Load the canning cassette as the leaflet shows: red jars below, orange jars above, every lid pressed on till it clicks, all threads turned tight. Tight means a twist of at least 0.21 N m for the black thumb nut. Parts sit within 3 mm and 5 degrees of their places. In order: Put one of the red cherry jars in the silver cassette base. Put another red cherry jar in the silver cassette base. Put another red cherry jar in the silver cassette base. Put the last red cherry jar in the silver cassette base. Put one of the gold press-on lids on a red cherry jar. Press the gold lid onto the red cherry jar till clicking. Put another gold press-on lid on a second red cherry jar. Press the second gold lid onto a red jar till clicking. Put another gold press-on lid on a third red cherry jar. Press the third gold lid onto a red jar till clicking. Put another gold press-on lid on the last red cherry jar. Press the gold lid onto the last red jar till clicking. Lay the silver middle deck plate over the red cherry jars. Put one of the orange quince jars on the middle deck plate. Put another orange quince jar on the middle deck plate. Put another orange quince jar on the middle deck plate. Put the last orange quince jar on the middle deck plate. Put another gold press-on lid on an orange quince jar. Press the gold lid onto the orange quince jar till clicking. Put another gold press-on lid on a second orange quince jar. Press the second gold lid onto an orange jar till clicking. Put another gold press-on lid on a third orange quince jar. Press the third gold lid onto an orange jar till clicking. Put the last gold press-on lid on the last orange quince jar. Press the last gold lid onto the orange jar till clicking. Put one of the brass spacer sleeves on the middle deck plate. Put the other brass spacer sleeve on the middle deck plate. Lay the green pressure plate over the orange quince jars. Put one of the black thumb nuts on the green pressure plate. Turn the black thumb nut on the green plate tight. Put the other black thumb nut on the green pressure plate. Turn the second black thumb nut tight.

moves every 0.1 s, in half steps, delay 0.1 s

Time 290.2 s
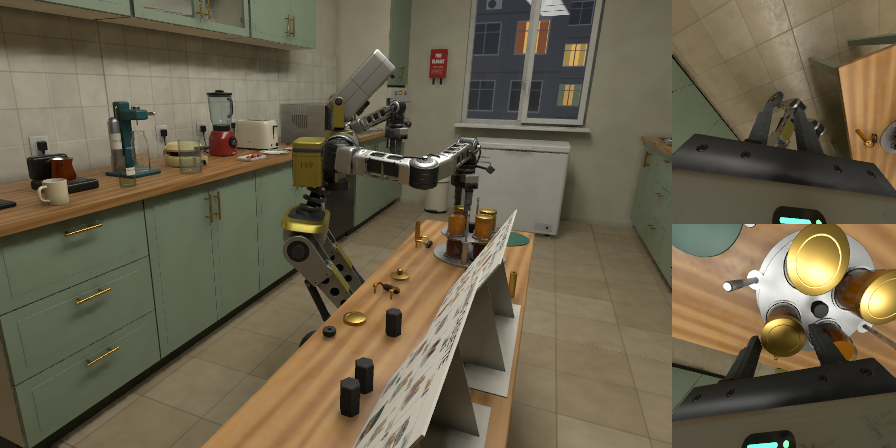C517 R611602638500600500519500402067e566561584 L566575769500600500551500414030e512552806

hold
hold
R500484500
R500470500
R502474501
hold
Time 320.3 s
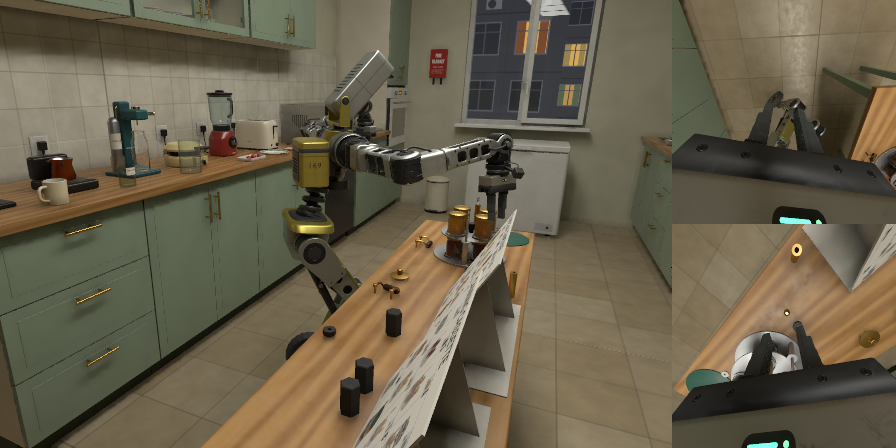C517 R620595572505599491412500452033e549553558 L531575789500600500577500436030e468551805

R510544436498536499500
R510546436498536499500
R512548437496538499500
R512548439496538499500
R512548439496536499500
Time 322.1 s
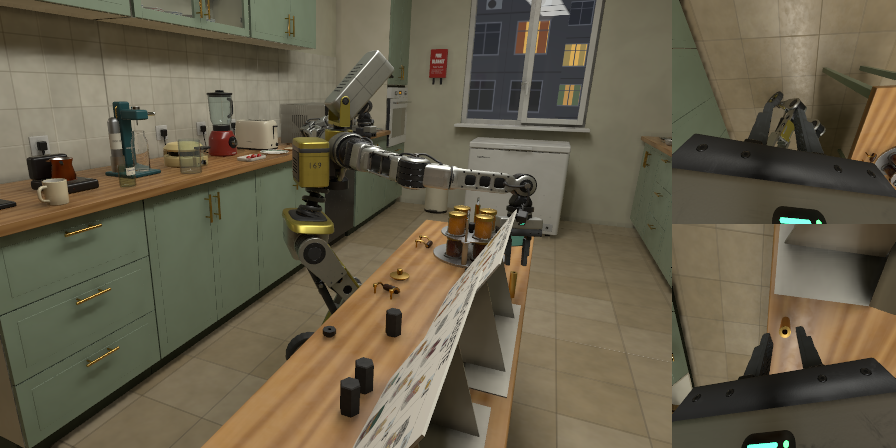C517 R625618544499599486400500507033e555557561 L531575789500600500577500436030e468551805

R502548501
R500540500
R498528499
R500516500501500498500
hold
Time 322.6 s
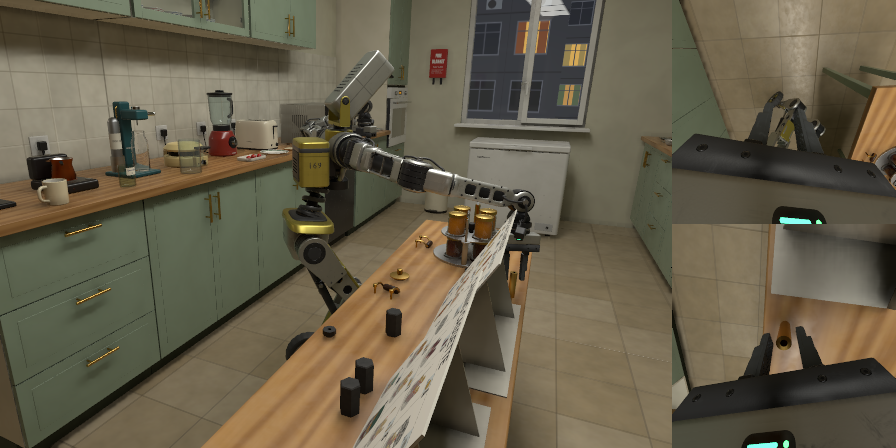C517 R625628544499599486400500507033e556559562 L531575789500600500577500436030e468551805

hold
R500498500500500500467
hold
hold
hold
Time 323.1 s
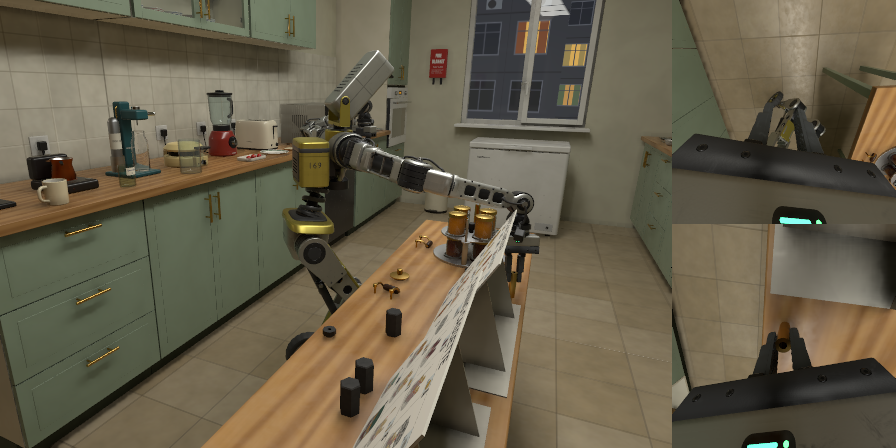C517 R626629544499599486400500507017e556559562 L531575789500600500577500436030e468551805

hold
hold
R500474500
R499446502
R498420506
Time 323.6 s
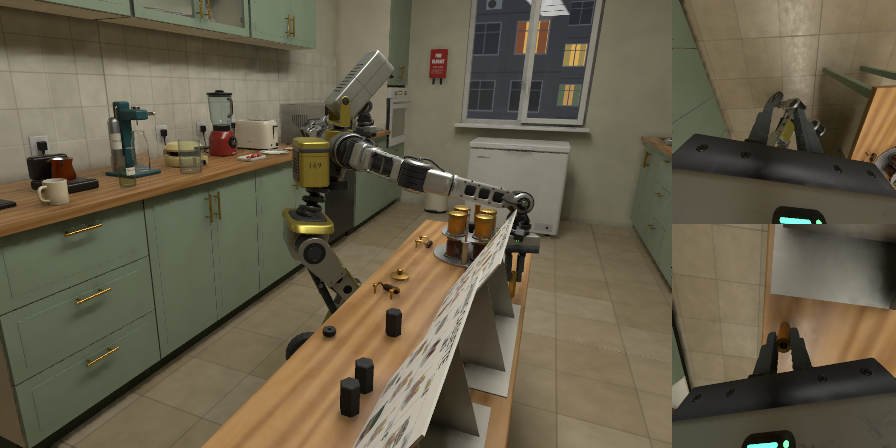C517 R626625544499599486400500507017e555558561 L531575788500600500577500436030e468551805

R494404513
R488402530
R481408546
R474422565
R468436578
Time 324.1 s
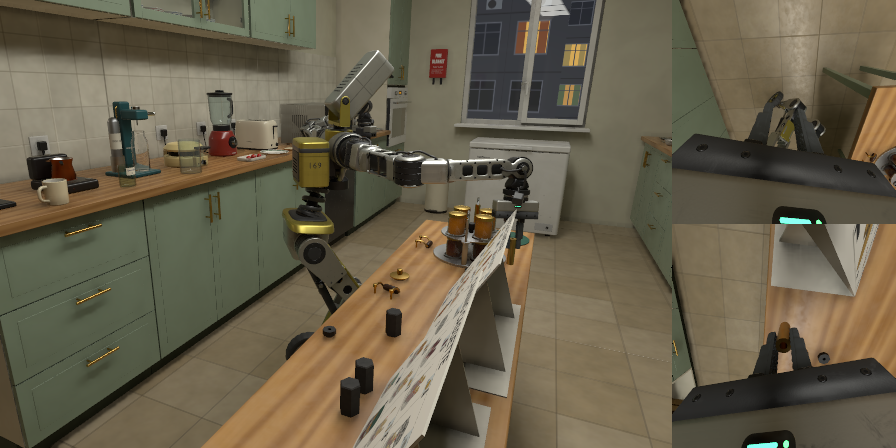C517 R622601552500599486400501507017e550554559 L531575789500600500577500436030e468551805

R465446587
R462450589
R464452591
R464454589
R466458584
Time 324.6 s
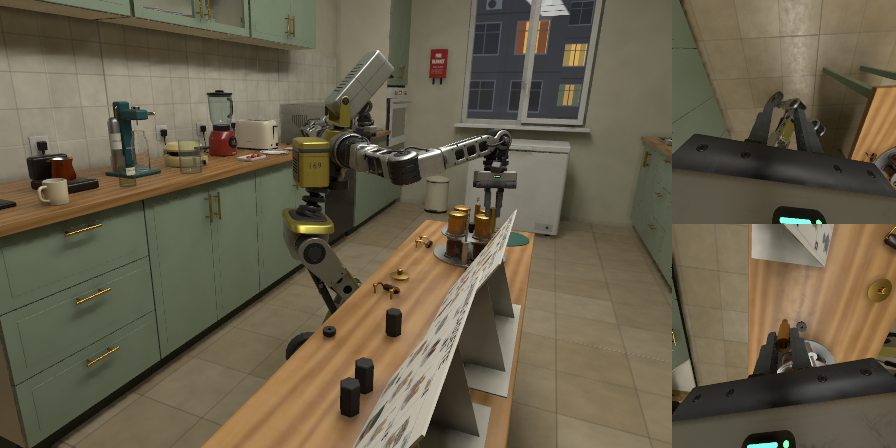C517 R613587574500599485400501507017e549553558 L531575789500600500577500436030e468551805

R471462577
R474466567e516482508 Le500502500
R479472556e511472506 Le500504500
R486480537e504478506
Re503492505 Le499500497
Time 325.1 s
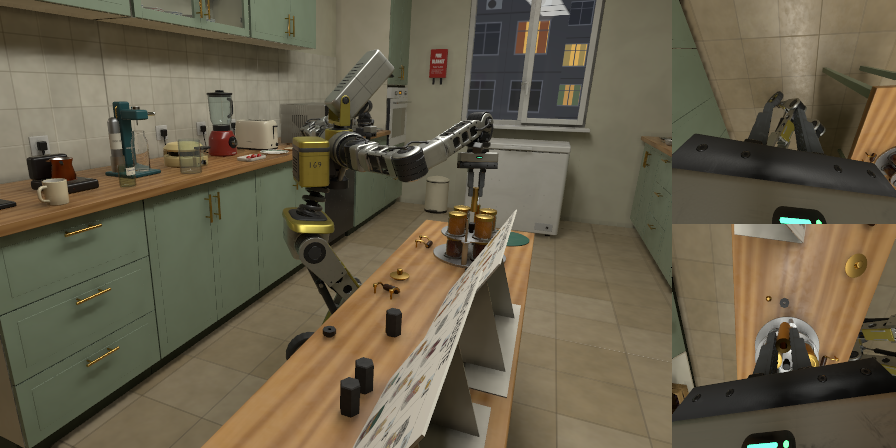C517 R606578592500599486400501507017e552548560 L531575789500600500577500436030e468552805

hold
R500500500
hold
hold
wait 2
R501504521
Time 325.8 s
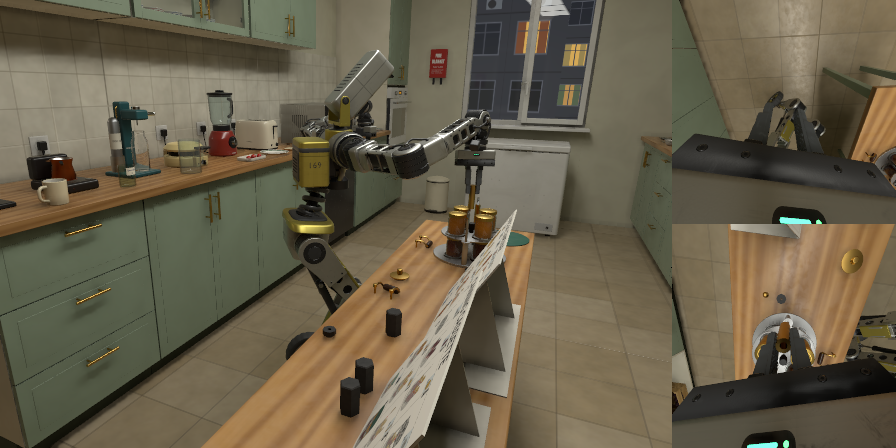C517 R606578593499599486400500507017e552548560 L531575789500600500577500436030e468551805

R502508539
R501512534
R501516517
R501518504
R500518500
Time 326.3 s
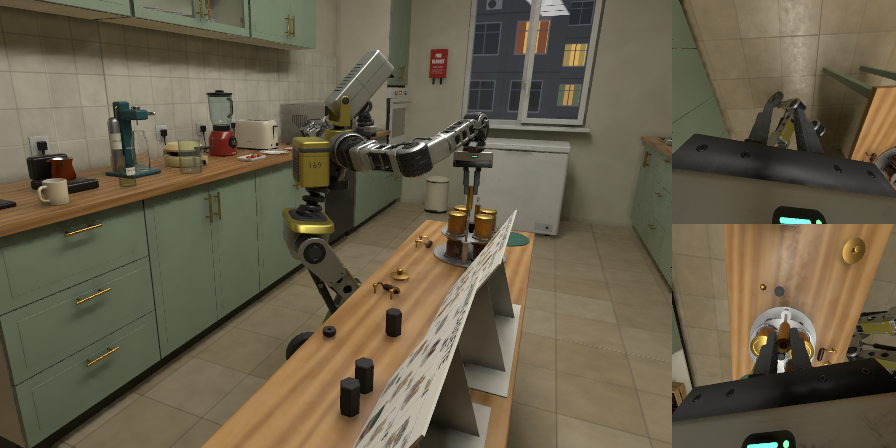C517 R606581599499599486400500507017e555548561 L531575789500600500577500436030e468551805

R500510500
hold
hold
R500524500
R500550500
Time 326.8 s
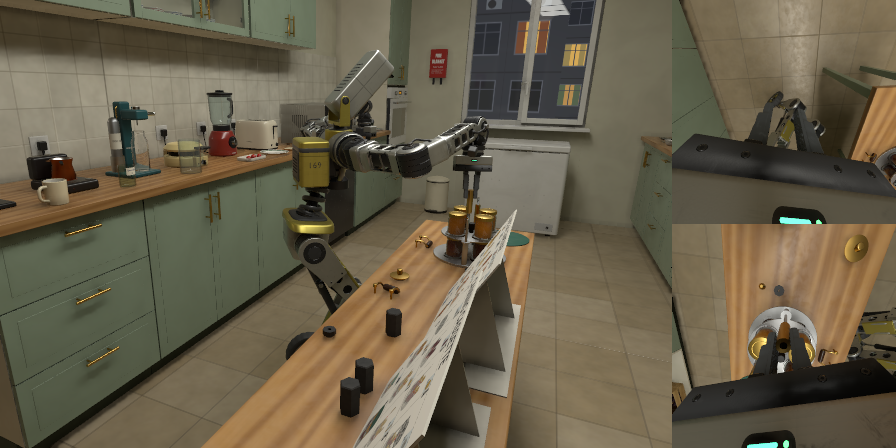C517 R606583599499599486400500507017e554549561 L531575789500600500577500436030e468551805

R500568500
R500572500
R500570500
R500562500
R500546500
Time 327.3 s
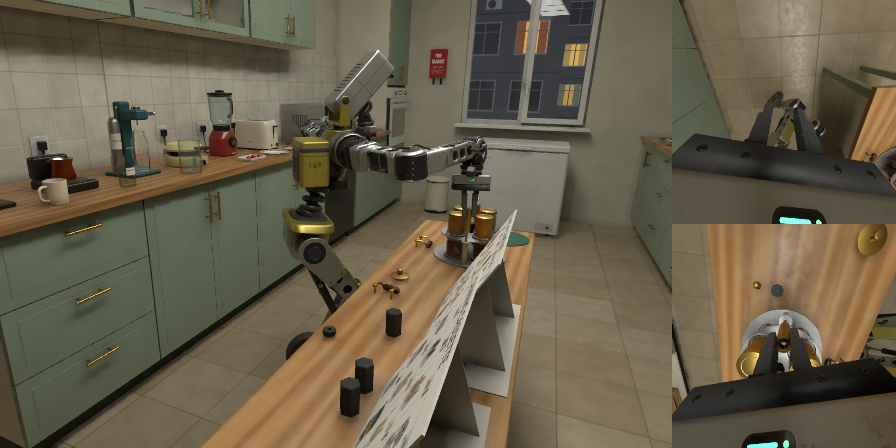C517 R606601599499599486400500507017e552552560 L531575789500600500577500436030e468551805

R500532500500500500513
R497516501
hold
R500500500
hold
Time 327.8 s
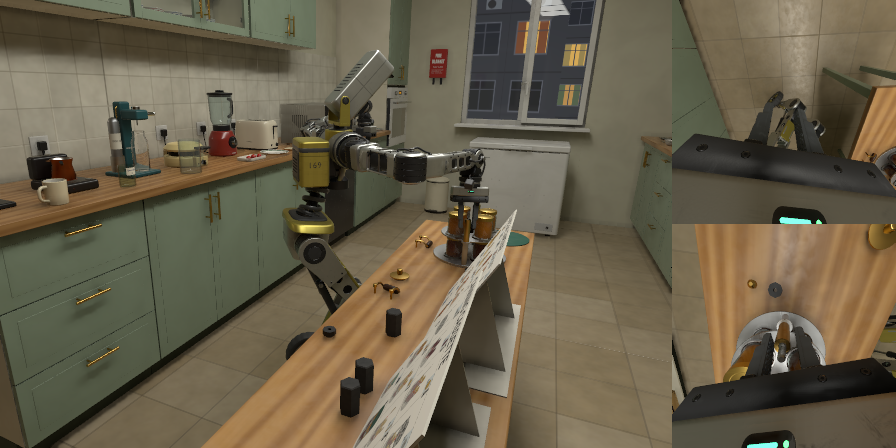C517 R606607599499599486400500507030e552553560 L531575789500600500577500436030e468551805

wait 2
R500476500
R500448500
R503422499
R506410496502496501514
R517420480502488501500e505480504 Le500502500
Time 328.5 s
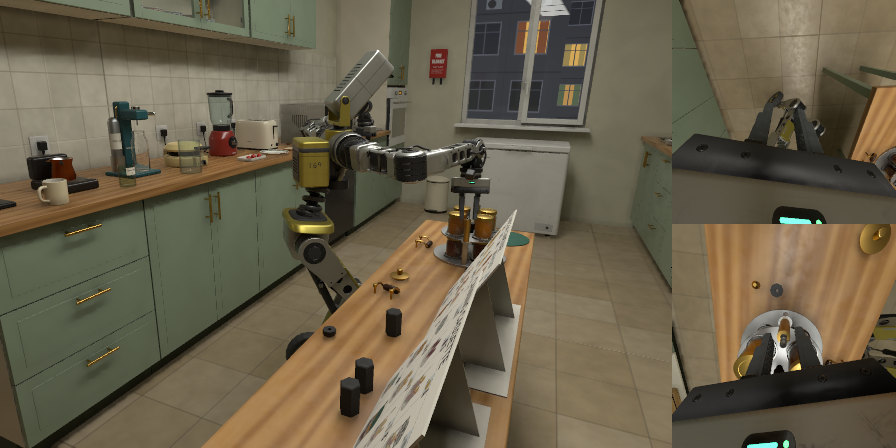C517 R607595599499599486400500507030e553551560 L531575789500600500577500436030e468551805

R531446464504478501500
R545494454506470500500
R552538452506466500500
R557560460506464502500
R561564476506464502500
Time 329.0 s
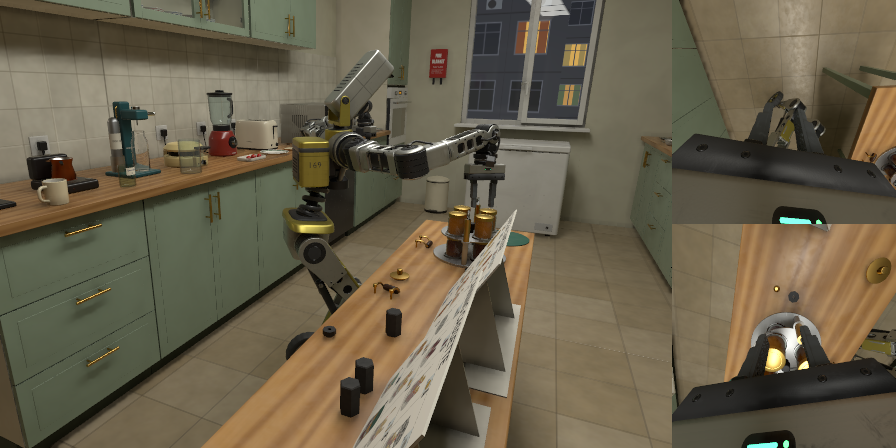C517 R617591589501600491401500483044e554550561 L531575788500600500577500436030e468552805

R566566492506464500500
R568568504506464500500
R568566512506466502500
R566562517506468502500
R555552518504472501500e548504541
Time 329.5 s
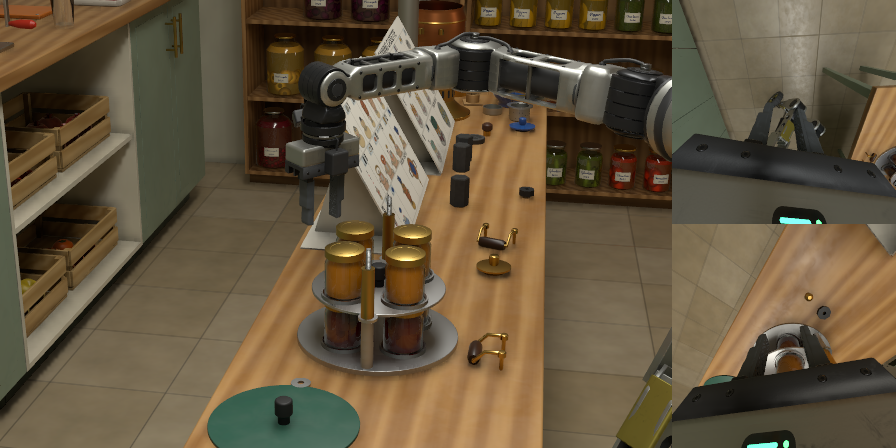C521 R493660663499600502575499567044e554604698 L640628492500600500410500544030e705604491

R464538478497480498500
R481518488497490501500
R494508494
hold
hold
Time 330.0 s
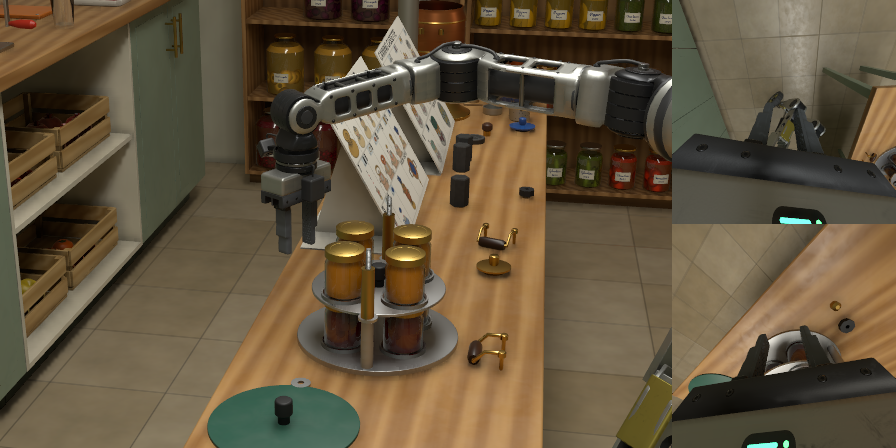C521 R487667659500600500566500575044e551605692 L640628492500600500410500544030e705604491

R500500500
B500500507
B500500520
B500500536
R499498497 L503500499 B500500549
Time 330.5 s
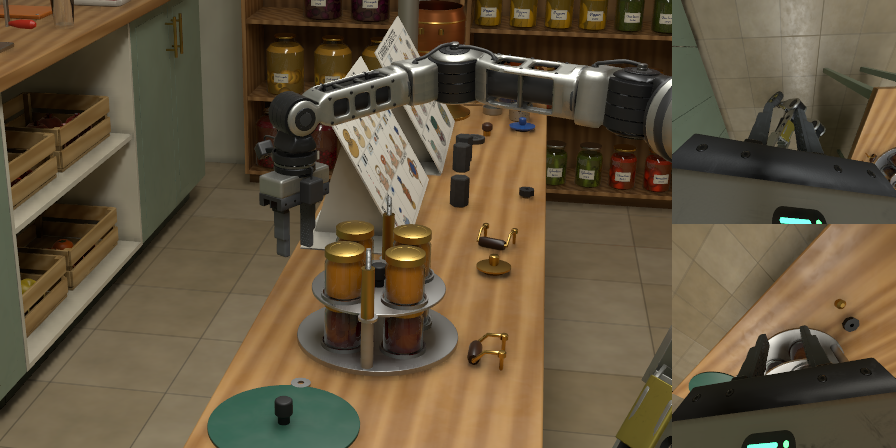C521 R485667653500600500563500578044e546605687 L644628492500600500409500541030e711604494

R499498497 B500500559
R499500497 B500500567
R501500498500498500500 B500500573
R501500498 B500500575
B500500573
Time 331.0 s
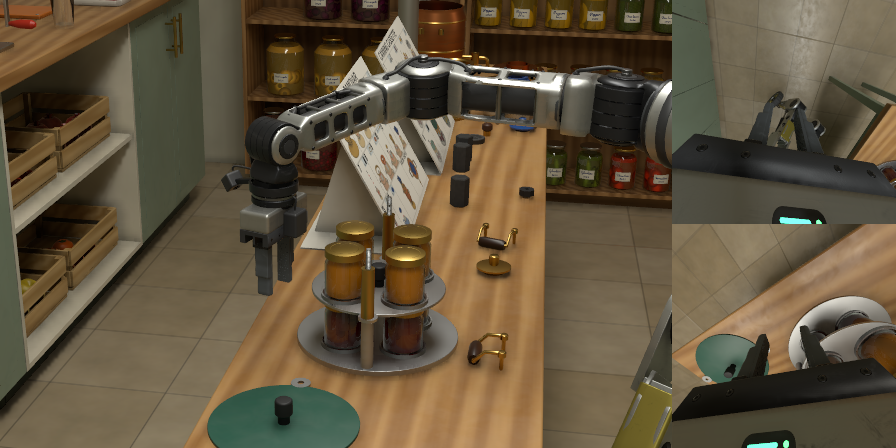C521 R480667612500600500542500591044e530605658 L673628493500600500402500518030e739604513

B500500568
B500500561
B500500551
R499500502 B500500539
B500500525
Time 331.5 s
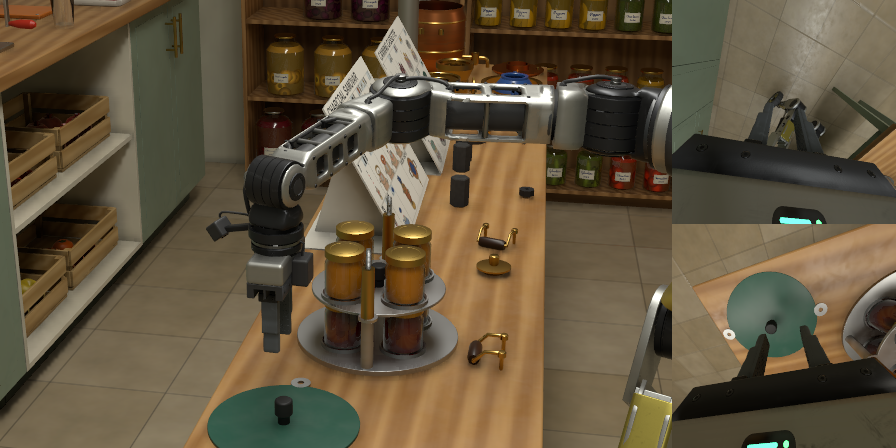C521 R484667573500600500520500598044e523605631 L699628501500600500400500495030e757604533

R499500502500502500500 L498500499 B500500511
R500500504
hold
hold
hold
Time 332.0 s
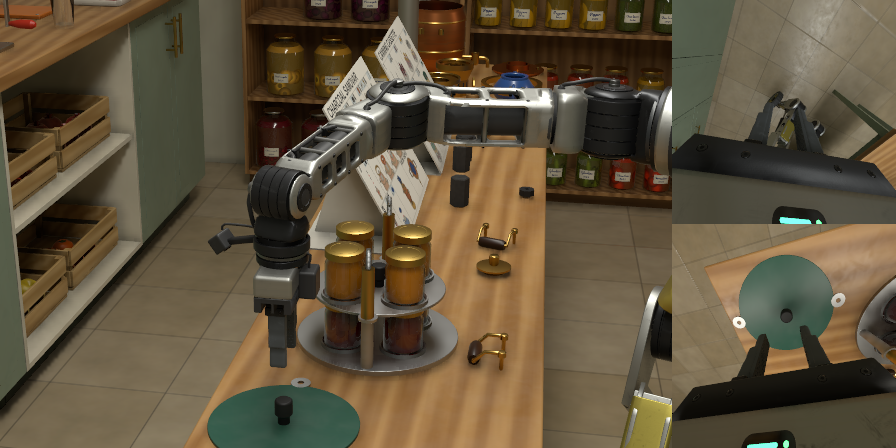C521 R485667569500600500518500598044e523605629 L702628503500600500400500492030e758604535

R499516509
R499534516
R499558513
R500572504
R500574500
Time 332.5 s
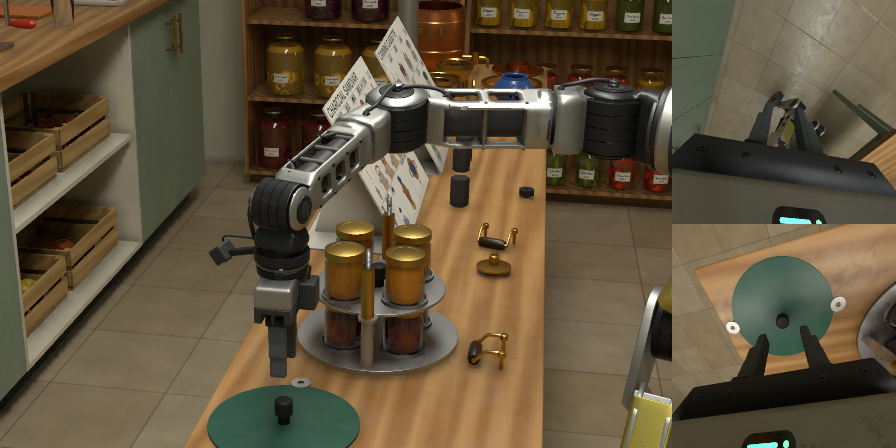C521 R484676571500600500518500598044e523608630 L702628503500600500400500492030e758604535

R500564500
R500548500
R500534500
R500518500
hold
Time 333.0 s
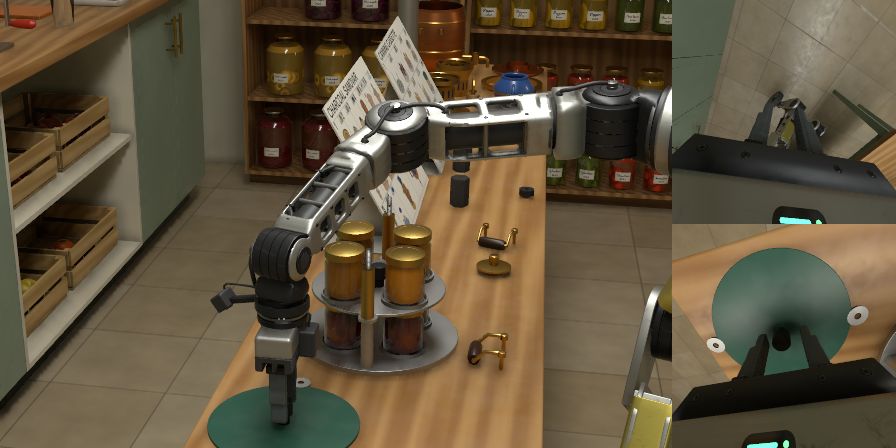C521 R484689571500600500518500598044e523612628 L702628503500600500400500492030e758604535

hold
R500500500500500500460
R500500500500500500460
R500500500500500500460
R502500501500500500477
hold
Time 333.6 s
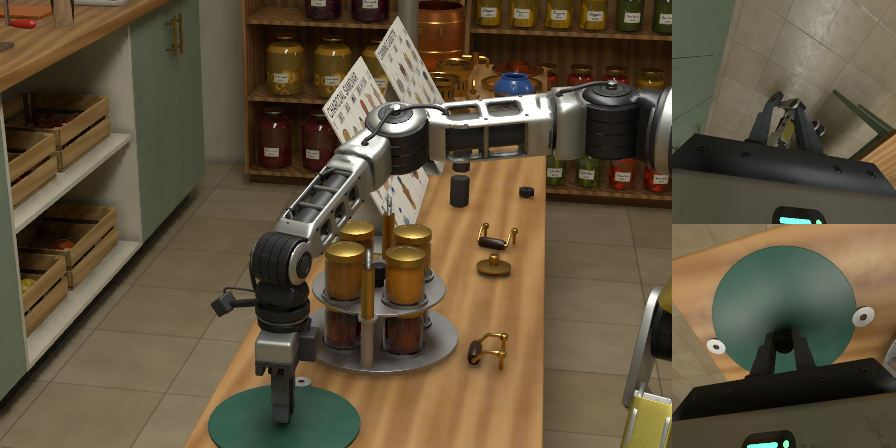C521 R485690571500600500518500598023e523612628 L702628503500600500400500492030e758604535

R500500500
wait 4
R500474500
R500446500
R504414493500498500500e496464510
R513398487500494500500
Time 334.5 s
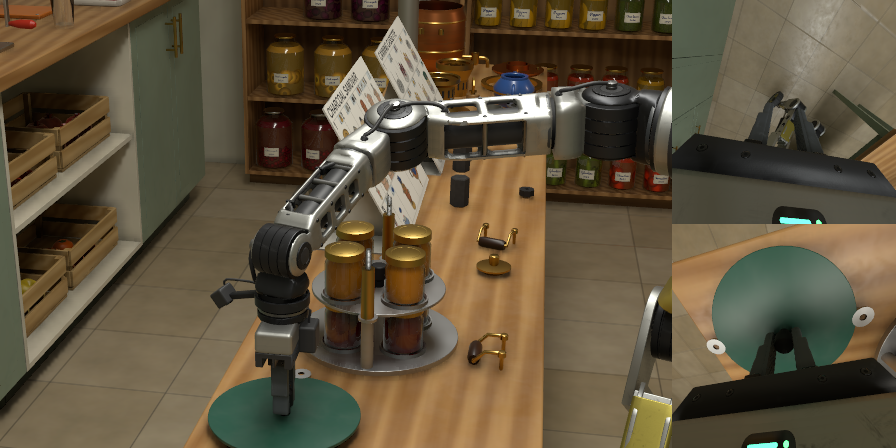C521 R485683571500600500518500598023e523609630 L702628503500600500400500492030e758604535

R526398469500488500500
R541410457500482500500
R555428440500474500500
R565442432500470500500
R569454425500468500500
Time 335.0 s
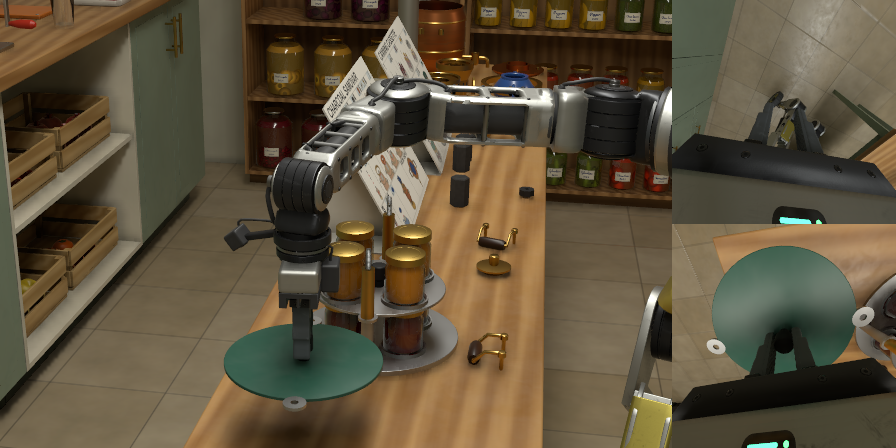C521 R494660560500600500502500600023e523602625 L702628503500600500400500492030e758604535

R570458424500468500500
R572460425500468500500e509476440
R572460425498468499500
R569460425498466499500
R569462425500466500500
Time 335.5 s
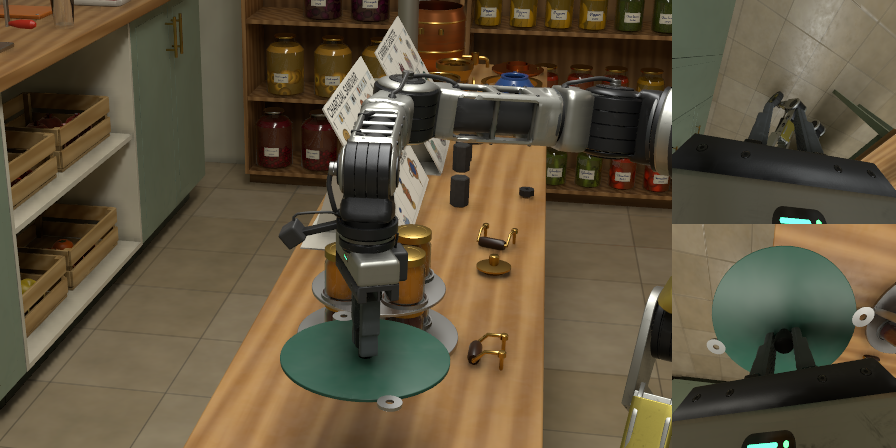C521 R513649540500600500472500596023e525597609 L702628503500600500400500492030e758604535

R570460424500468500500
R572460425500468500500
R571460426498468499500e537478429
R566462430498470499500e541476434
R553470444499476502500e537482443
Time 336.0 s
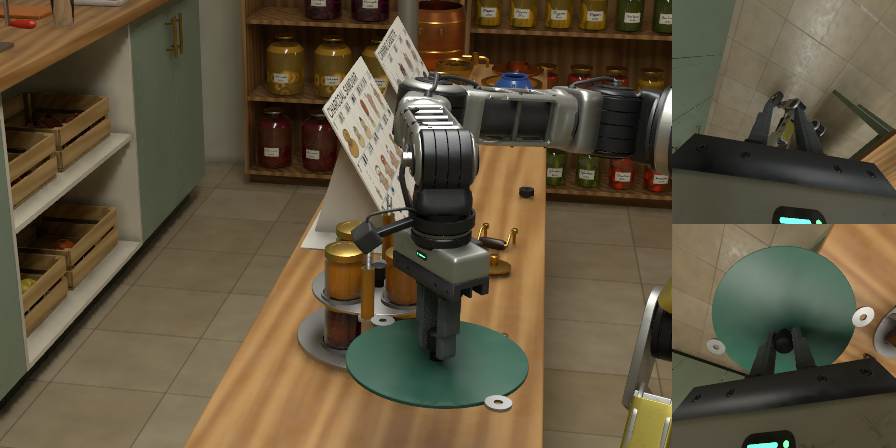C521 R532640520501600500444500583023e534592589 L702628503500600500400500492030e758604535

R538478460499482502500e530486459
R520488479e516494477
hold
R500498500500500500500
hold
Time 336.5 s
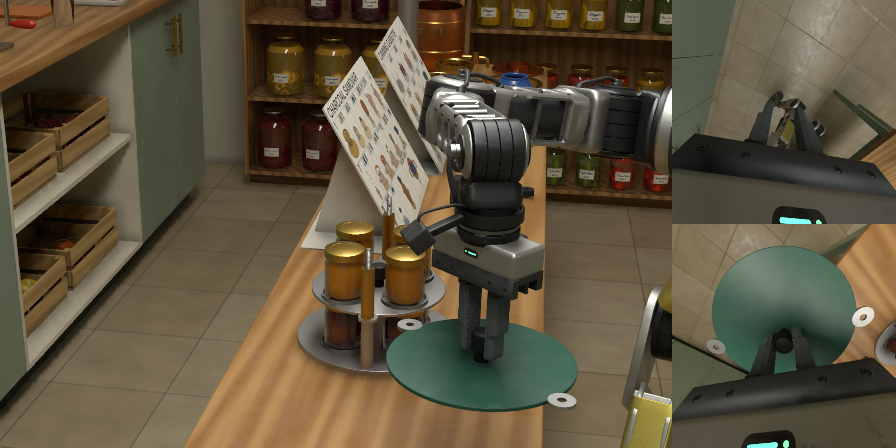C521 R539636512500600500436500577023e538591584 L702628503500600500400500492030e758604535

B500500499
B500500494
B500500485
B500500474
R499496502 B500500464
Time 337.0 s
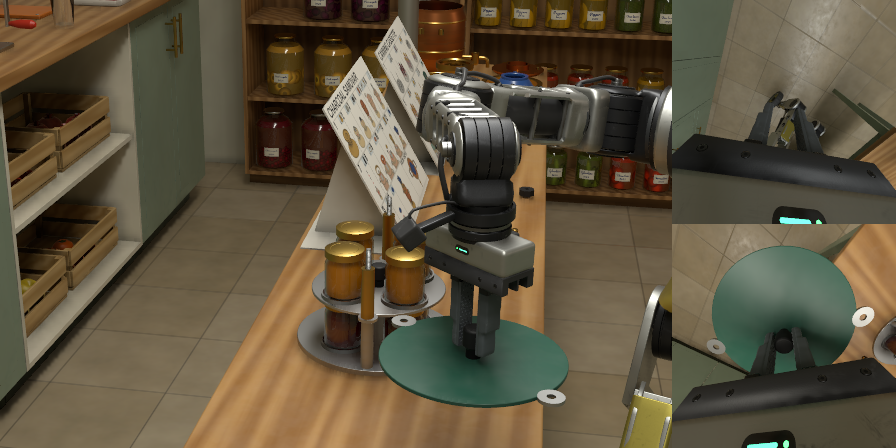C521 R535636517500600500439500579023e537591589 L697628501500600500400500496030e755604530

L498500499 B500500454
R499496502 B500500445
R499498502 B500500437
L499500502 B500500431
B500500426
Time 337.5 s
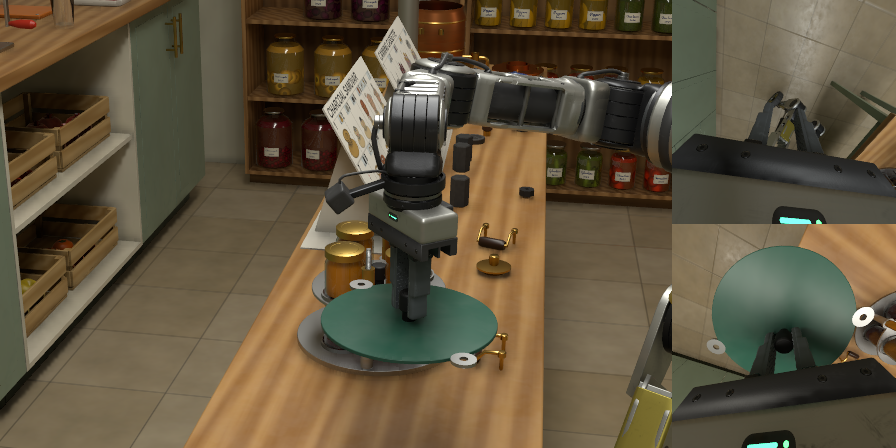C521 R518636544500600500457500590023e535591613 L673628493500600500402500517030e736604510

B500500422
R501496503 B500500420
B500500419
B500500420
B500500422
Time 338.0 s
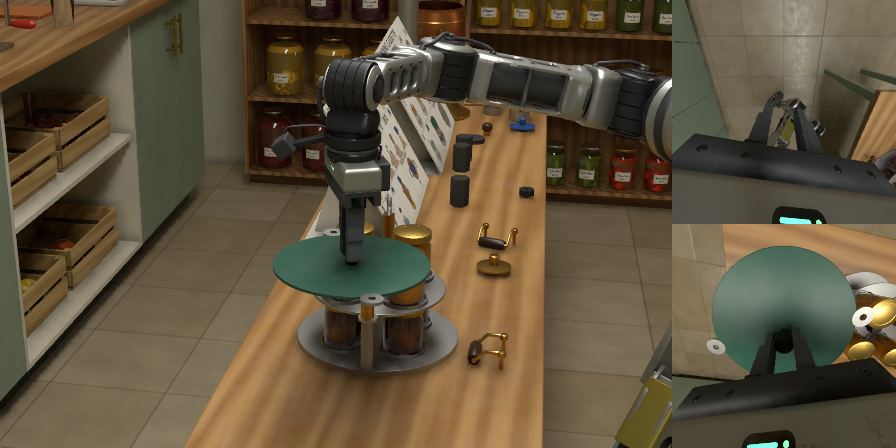C521 R504636586500600500485500599023e541591648 L638628492500600500411500545030e703604490

B500500425
B500500430
B500500437
R501498498 B500500445
B500500454
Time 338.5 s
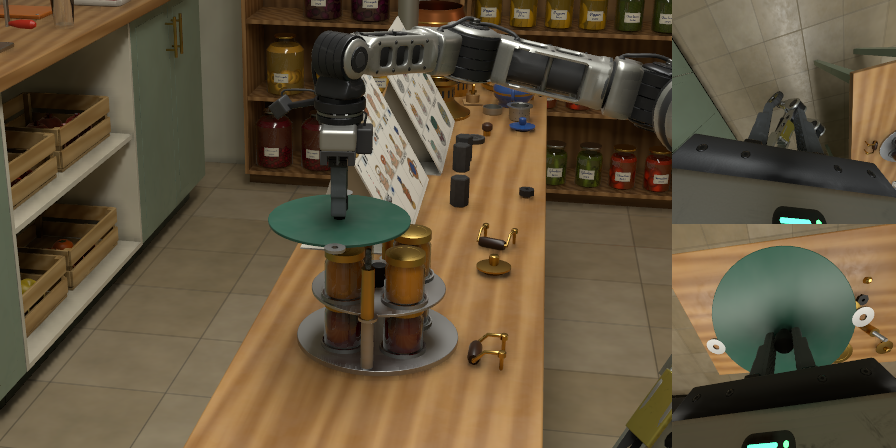C521 R503636623500600500510500599023e554591674 L609628499500600500425500566030e672604481

B500500463
R499496497 B500500474
L501500498 B500500484
R500496496 L504500498
hold
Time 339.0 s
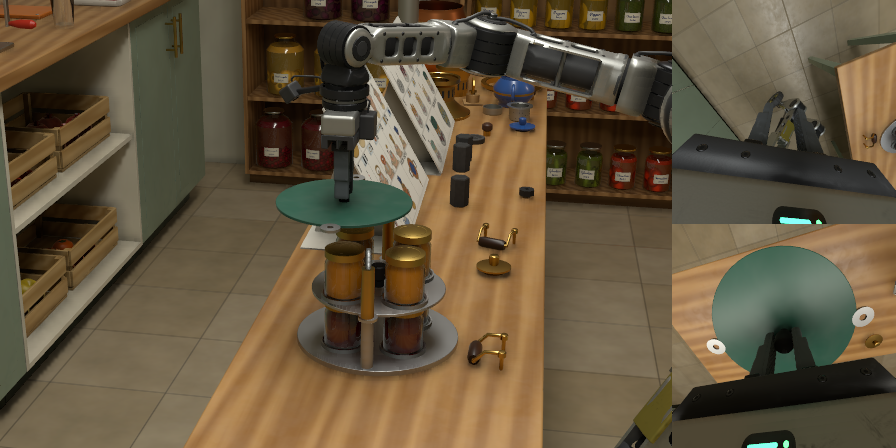C521 R505636636500600500519500598023e560591681 L600628503500600500431500572030e661604479

hold
hold
hold
R499506497
R499516494500498500500
R498514496
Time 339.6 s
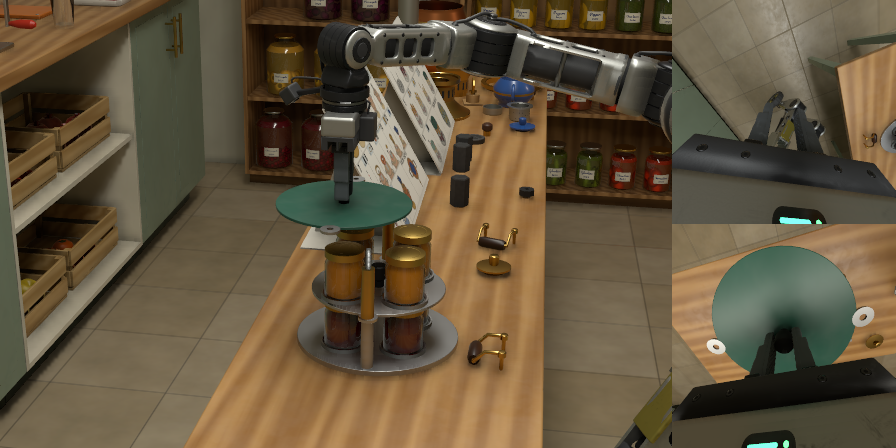C521 R504638635500600500518500598023e559592681 L600628503500600500431500572030e661604480

hold
hold
hold
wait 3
R525498497
R549500493
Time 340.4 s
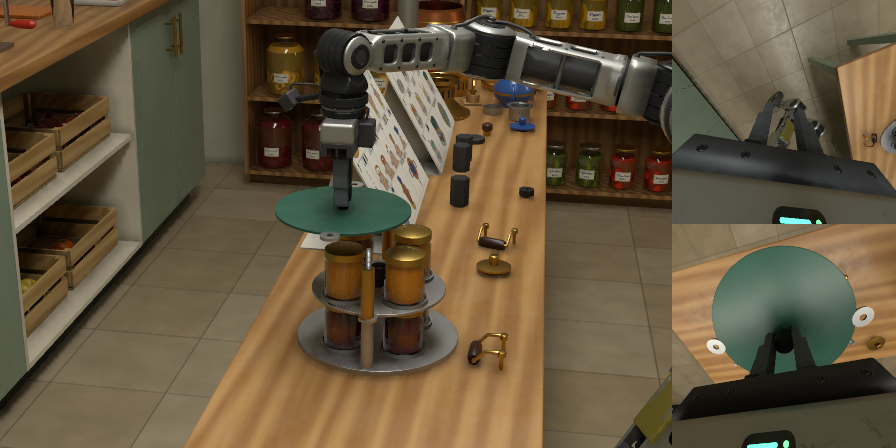C521 R506639634500600500518500598023e560592682 L600628503500600500431500572030e661604480

R560500490
R558500489
R540506492
R518512497
R504516500
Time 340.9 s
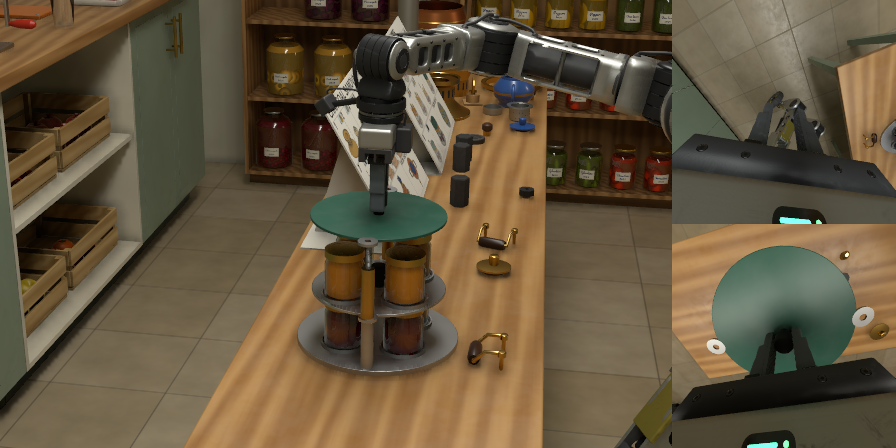C521 R518641632500600500518500598023e562593689 L600628503500600500431500572030e661604480

R500514500
R500508500
hold
hold
hold
R500510500
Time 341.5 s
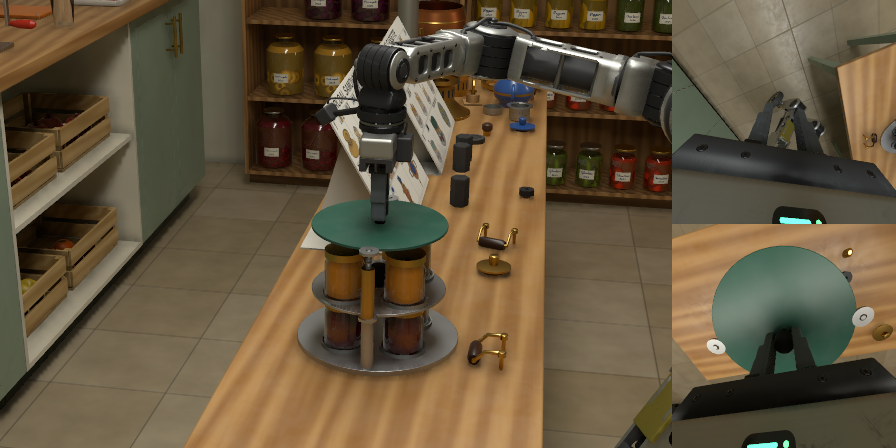C521 R518643632500600500518500598023e562595689 L600628503500600500431500572030e661604480

R500522500e501504503
R502526501e499508502
R503522499500500500513e501504503
R501514498e500502500
Re500502500
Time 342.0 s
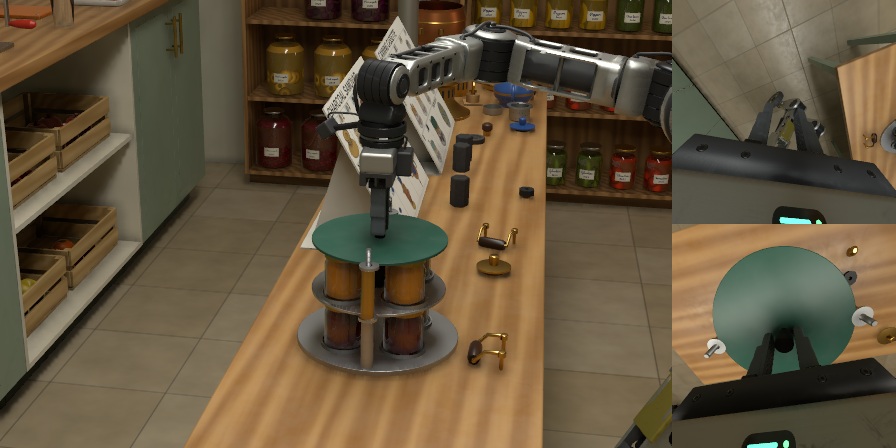C521 R518649632500600500518500598036e562596690 L600628503500600500431500572030e661604480

hold
hold
hold
R500474500
R502446501500500500506
R513420506500496500500
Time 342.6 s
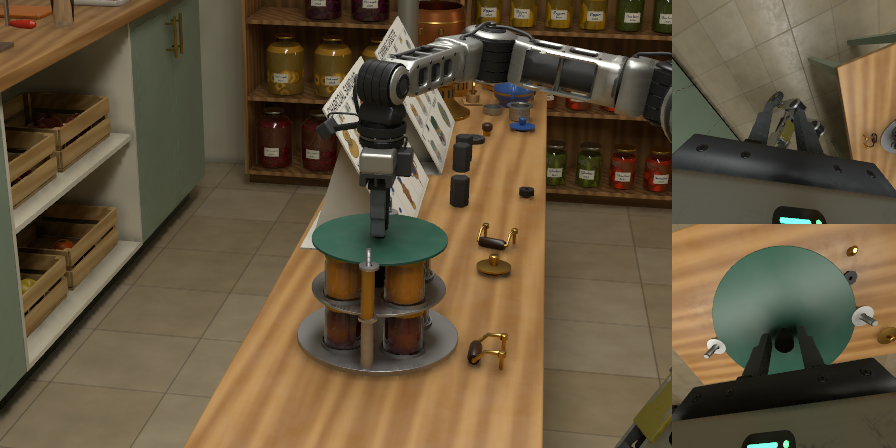C521 R518645632500600500518500598040e562594689 L600628503500600500431500572030e661604480

R527414514500488500500
R554440526500476500500
R579478536500468500500e534488563
R590502544501462498500
R589508545501462498500
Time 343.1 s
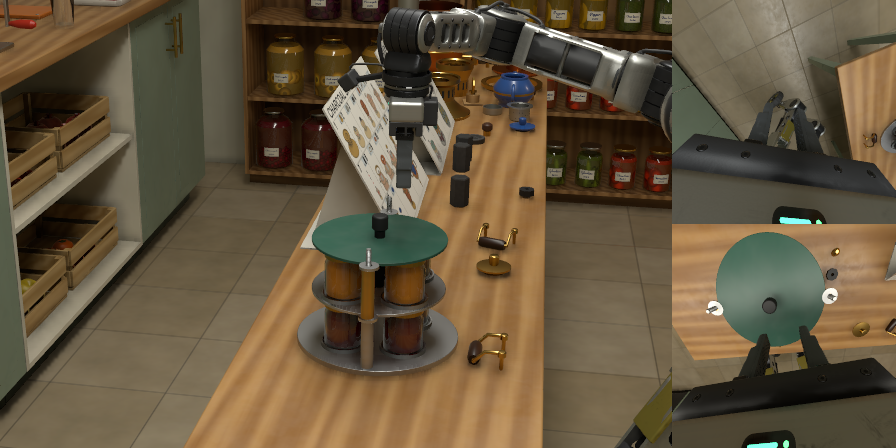C521 R531631639499600500499500600042e569589701 L600628503500600500431500572030e661604480

R581512545499462497500
R569516545499460497500
R550522545501460498500
R531526545501462498500
R508530545501462498500
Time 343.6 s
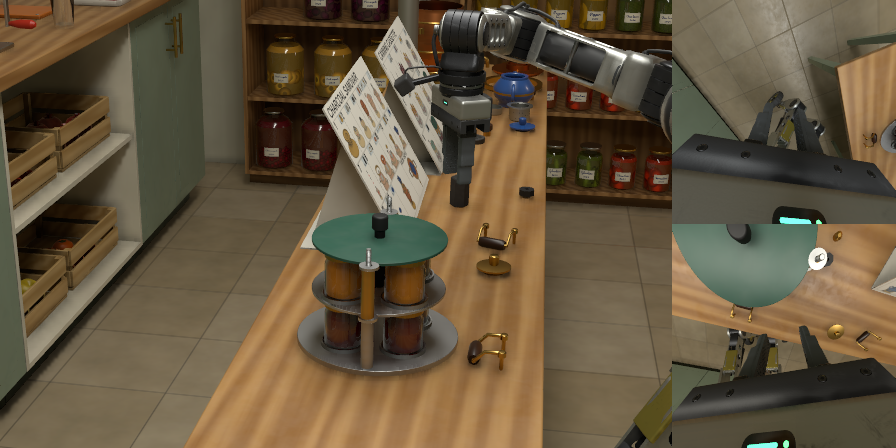C521 R549635650499600500464500593042e579595716 L600628503500600500431500572030e661604480

R486536545500462500500
R464542544500462500500
R445548544500462500500
R430552546500462500500e501516503
R418554546500462500500e491514495
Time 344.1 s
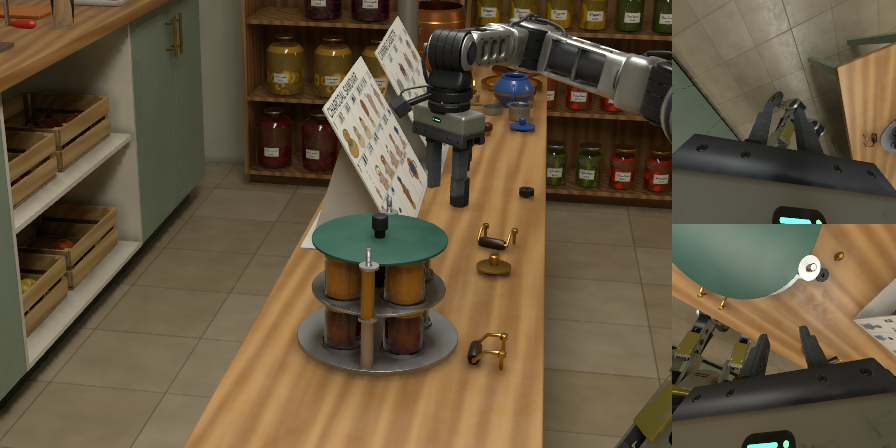C521 R541646662500600500434500575042e583600720 L600628503500600500431500572030e661604480

R413554543500462500500e480510483
R417558540502464501500e478518482
R430570534501470503500e480526483
R449582525499478502500e482526484
R474576512
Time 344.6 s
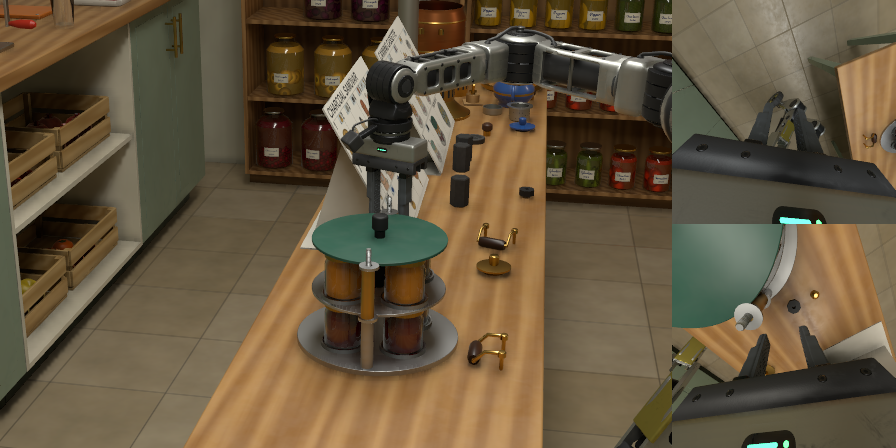C521 R521663673501600500414501551042e578606716 L600628503500600500431500572030e661604480

R491558504501496503500
R498530499
R499510497
hold
R500500500
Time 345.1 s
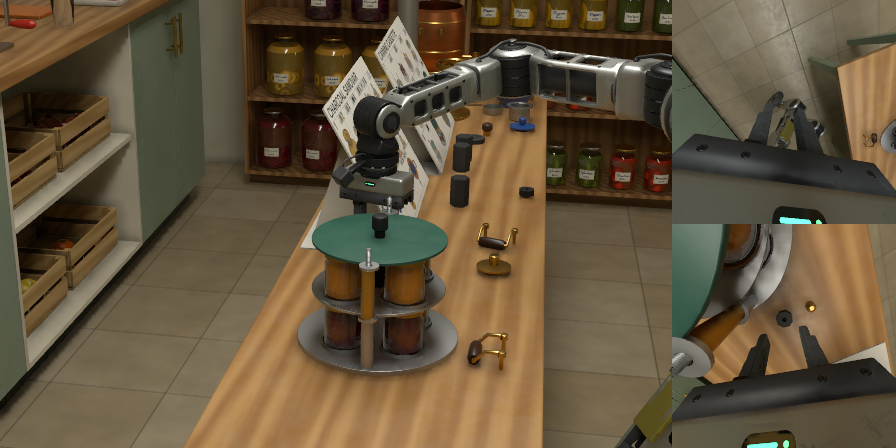C521 R518673674500600500412500548042e577608715 L600628503500600500431500572030e661604480

hold
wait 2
R500524500
R499548502
R501568503
R500574504500502500500
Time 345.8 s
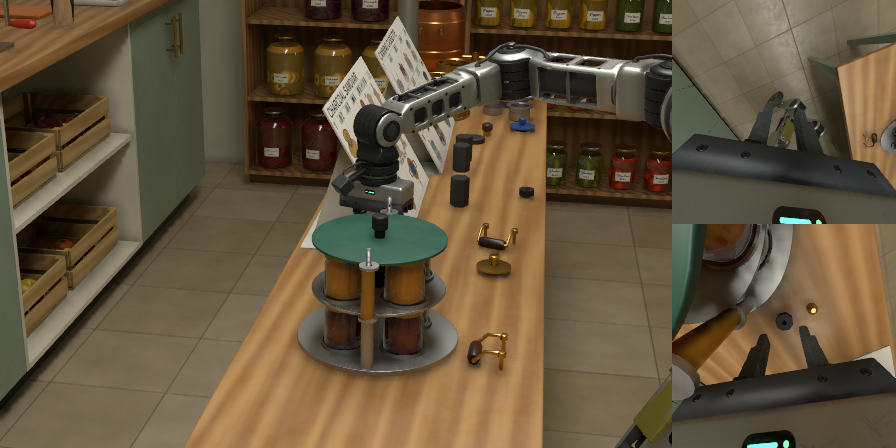C521 R518680674500600500412500548042e577612714 L600628503500600500431500572030e661604480

R499564502
R498544499500500500500
R500520500
hold
R500500500
